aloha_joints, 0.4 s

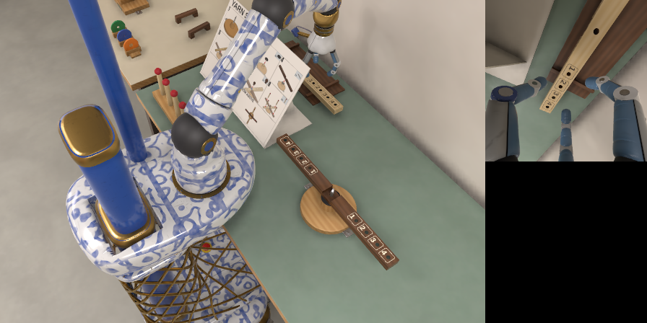R joints -12 46 10 77 -9 58 24, 590 173 113, 0 0 -100, 100 0 0, 69, tips 0 -42 147, 36 21 146, -36 21 146. Torso joints 585. Base. Camera -178 -639 1103, 29 51 -81, 85 -52 -2
[-0.210, 0.797, 0.176, 1.342, -0.152, 1.019, 0.414, 0.48, 0.000, -0.042, 0.147, 0.036, 0.021, 0.146, -0.036, 0.021, 0.146, 0.585, 0.000, 0.000, 0.000]

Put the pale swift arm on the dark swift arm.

[-0.368, 0.958, 0.172, 1.075, -0.151, 1.129, 0.535, 0.49, 0.000, -0.043, 0.147, 0.037, 0.022, 0.146, -0.037, 0.022, 0.146, 0.585, 0.000, 0.000, 0.000]
